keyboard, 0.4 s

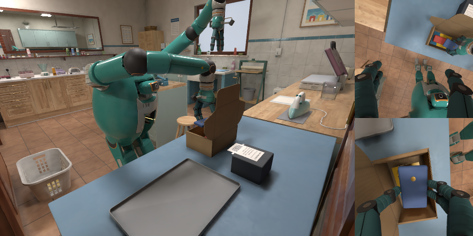R 124 314 780, 0 100 0, -60 -1 80, 53, tips 0 -35 145, 12 35 146, -12 35 146. L 211 -2 1032, 0 100 0, -47 0 -88, 126, tips 0 75 145, 12 -74 147, -12 -74 147. Base. Camera 447, -1 36 93, 100 2 0

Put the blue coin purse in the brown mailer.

R> d28 f3 w19 q8 x14
